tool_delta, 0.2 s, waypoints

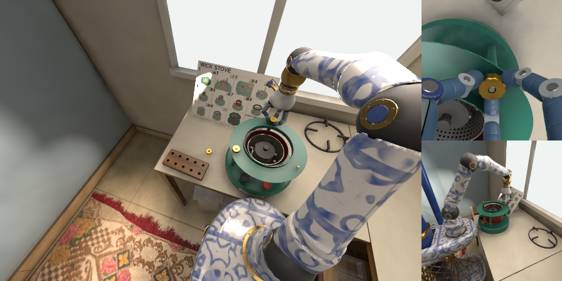R 263 508 451, 0 100 -1, 98 0 -18, 23, tips 0 -19 146, 17 10 146, -17 10 147. Base. Camera 1515, 0 83 56, 100 1 0

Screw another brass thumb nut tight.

R501500497500501509485t500513494i483492492m518489490 B500500500
